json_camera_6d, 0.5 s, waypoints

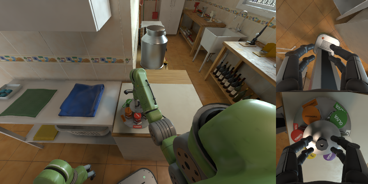R 0 80 760, 0 68 73, -12 -73 67, 47, tips 20 -32 147, 18 31 147, -18 33 147, -18 -33 147. L -263 436 510, 0 68 74, 67 -54 50, 40, tips 18 28 147, 18 -28 146, -18 -28 146, -18 28 147. Base. Camera 746, 0 -68 -74
{"right": {"position": [0.000, 0.080, 0.760], "rotation": [-0.993, 0.088, -0.083, -0.121, -0.730, 0.673], "gripper": 0.047, "thumb": [0.020, -0.032, 0.147], "index": [0.018, 0.031, 0.147], "middle": [-0.018, 0.033, 0.147], "ring": [-0.018, -0.033, 0.147]}, "left": {"position": [-0.263, 0.436, 0.510], "rotation": [-0.739, -0.498, 0.453, 0.674, -0.544, 0.500], "gripper": 0.040, "thumb": [0.018, 0.028, 0.147], "index": [0.018, -0.028, 0.146], "middle": [-0.018, -0.028, 0.146], "ring": [-0.018, 0.028, 0.147]}, "base": [0.000, 0.000, 0.000]}

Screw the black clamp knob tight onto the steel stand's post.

{"right": {"position": [0.004, 0.069, 0.751], "rotation": [-0.993, 0.091, -0.078, -0.120, -0.728, 0.675], "gripper": 0.070, "thumb": [0.018, -0.043, 0.147], "index": [0.018, 0.044, 0.147], "middle": [-0.018, 0.044, 0.147], "ring": [-0.018, -0.044, 0.147]}, "left": {"position": [-0.263, 0.436, 0.510], "rotation": [-0.739, -0.500, 0.452, 0.674, -0.544, 0.500], "gripper": 0.040, "thumb": [0.018, 0.028, 0.147], "index": [0.018, -0.028, 0.147], "middle": [-0.018, -0.028, 0.147], "ring": [-0.018, 0.028, 0.147]}, "base": [0.000, 0.001, 0.001]}
